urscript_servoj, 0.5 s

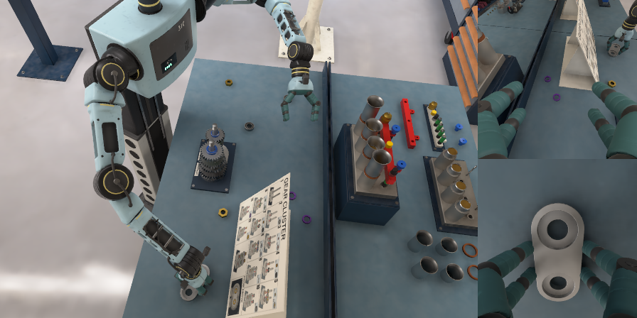R joints 45 50 -78 50 83 -54 0, 457 -459 874, 0 0 -100, 100 -2 0, 51, tips 19 -33 131, 19 35 131, -19 35 131, -19 -33 131. L joints 54 65 -70 110 96 -31 60, 520 131 1164, 42 -70 -57, -86 -52 0, 80, tips 19 48 131, 19 -48 131, -19 -48 131, -19 48 131. Torso joints 926. Base. Camera 711 -687 2113, -25 49 -83, 87 50 3
servoj([0.7814, 0.8728, -1.3688, 0.8744, 1.4471, -0.9355, 0.0070]) # right
rq_move(138) # right
set_thumb([0.019, -0.033, 0.131]) # right
set_index([0.019, 0.035, 0.131]) # right
set_middle([-0.019, 0.035, 0.131]) # right
set_ring([-0.019, -0.033, 0.131]) # right
servoj([0.9351, 1.1332, -1.2211, 1.9212, 1.6783, -0.5375, 1.0410]) # left
rq_move(73) # left
set_thumb([0.019, 0.048, 0.131]) # left
set_index([0.019, -0.048, 0.131]) # left
set_middle([-0.019, -0.048, 0.131]) # left
set_ring([-0.019, 0.048, 0.131]) # left
set_torso([0.926])
set_base([0.000, 0.000, 0.0000])

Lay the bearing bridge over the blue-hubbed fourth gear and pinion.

servoj([0.8026, 0.9278, -1.3752, 0.9893, 1.4146, -0.9705, 0.0767]) # right
rq_move(178) # right
set_thumb([0.019, -0.016, 0.127]) # right
set_index([0.019, 0.006, 0.123]) # right
set_middle([-0.019, 0.006, 0.123]) # right
set_ring([-0.019, -0.006, 0.123]) # right
servoj([0.9345, 1.1366, -1.2209, 1.9251, 1.6781, -0.5361, 1.0415]) # left
rq_move(72) # left
